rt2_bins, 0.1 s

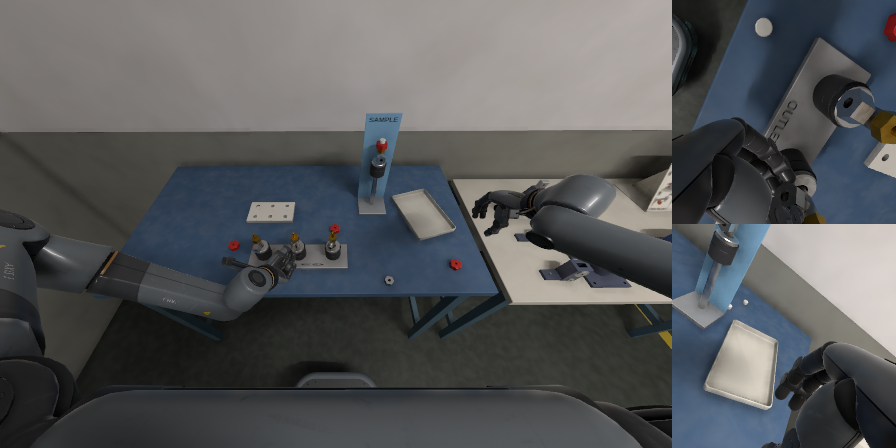R 501 -400 223, 0 1 -100, 100 0 0, 43, tips 16 17 123, 26 77 124, 6 76 124, -13 40 67. L 489 147 94, 92 -37 -14, 12 -9 99, 20, tips 17 -29 123, 25 -66 125, 6 -66 124, -14 -42 57. Base. Head 0 52. Camera 125 0 697, 62 0 -79, 0 -100 0

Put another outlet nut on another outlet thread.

0 128 128 128 128 128 128 141 128 128 128 128 128 128 128 128 128 128 128 128 129 127 127 126 121 128 239 128 128 128 128 128 128 128 128 128 128 128 128 128 128 128 128 128
